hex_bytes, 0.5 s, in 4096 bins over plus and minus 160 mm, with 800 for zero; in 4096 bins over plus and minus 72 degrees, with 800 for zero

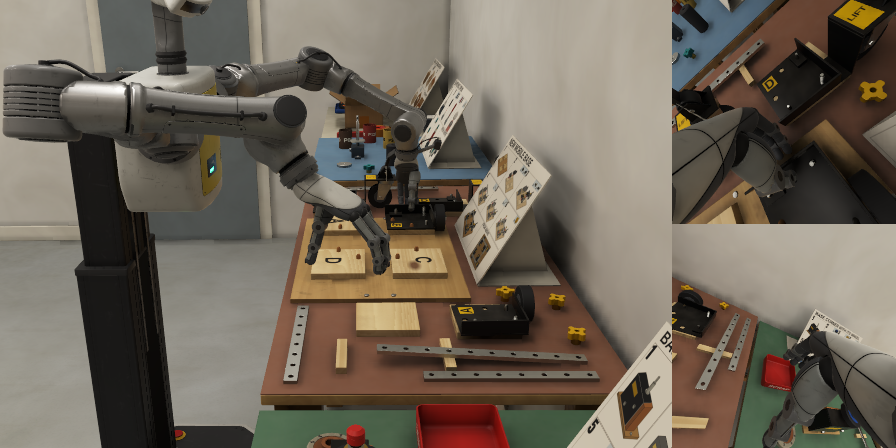R 9 434 1087, 4 100 0, 93 -4 -37, 104, tips 9 -10 133, 25 112 135, 7 113 135, -11 113 131. L 206 639 1987, -3 89 -45, -6 -45 -89, 24, tips 15 -30 134, 25 -71 135, 6 -71 135, -11 -72 132. Base. Camera 1508, -1 33 95, 100 2 0

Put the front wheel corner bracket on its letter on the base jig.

8008008008008008000008008008008008008008008008008008008007FD8A96A4800800800C32800800800800800800800800800800800800800800800
